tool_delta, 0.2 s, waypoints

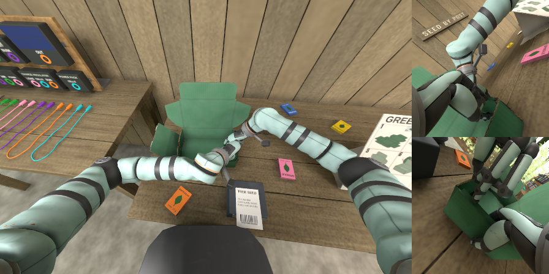R 124 532 338, 6 100 -1, -100 6 1, 15, tips 13 26 104, 18 53 105, 4 53 104. L 119 470 283, 31 88 35, -58 47 -67, 0, tips 18 -37 68, 15 -38 104, 5 -37 62. Base. Head 0 44. Camera 556, 0 80 61, 100 0 0

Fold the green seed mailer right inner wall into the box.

R501500499500500500503t501498500i500501500m500502500 L500502502499500500500t500500500i500500499m500500500 B500500500
